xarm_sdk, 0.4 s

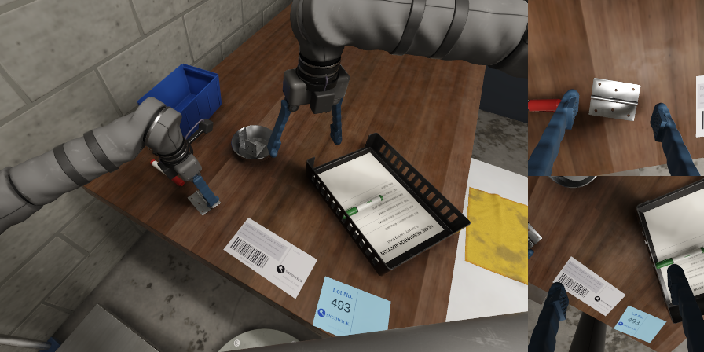R 473 -136 1004, 0 0 -100, 14 -99 0, 124. L 511 112 826, 10 -14 -99, -82 -57 0, 92. Camera 93 -8 1418, 59 -7 -80, -11 -99 0
right.set_servo_cartesian([472.6, -136.3, 1004.4, 180.0, 0.0, 8.1])
right.set_gripper_position(850)
left.set_servo_cartesian([510.8, 111.8, 825.6, -179.7, -9.9, -55.3])
left.set_gripper_position(630)

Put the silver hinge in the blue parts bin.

right.set_servo_cartesian([472.5, -136.2, 1004.4, 180.0, 0.0, 8.1])
left.set_servo_cartesian([513.2, 109.4, 803.7, -179.8, -9.9, -55.3])
